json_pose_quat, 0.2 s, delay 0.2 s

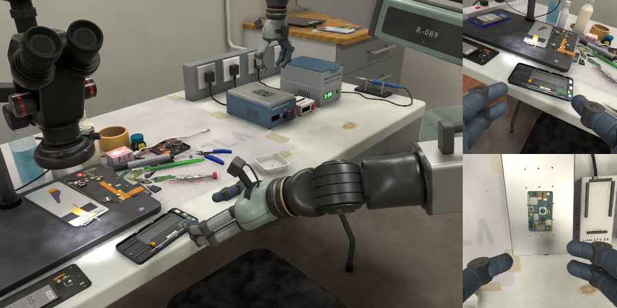R 351 -731 175, 4 -6 -100, -86 -51 0, 54, tips 0 -36 133, 12 35 135, -12 36 135. L 649 -139 108, 64 -60 -47, -62 -77 13, 69, tips 0 44 144, 12 -43 145, -12 -43 145. Camera 711 415 509, -17 -87 -46, -98 21 -3
{"right": {"position": [0.351, -0.731, 0.175], "rotation": [0.017, 0.867, -0.497, 0.030], "gripper": 0.054, "thumb": [0.000, -0.036, 0.133], "index": [0.012, 0.035, 0.135], "middle": [-0.012, 0.036, 0.135]}, "left": {"position": [0.649, -0.139, 0.108], "rotation": [0.224, 0.819, -0.254, 0.463], "gripper": 0.069, "thumb": [0.000, 0.044, 0.144], "index": [0.012, -0.043, 0.145], "middle": [-0.012, -0.043, 0.145]}}

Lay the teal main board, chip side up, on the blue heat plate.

{"done": true}
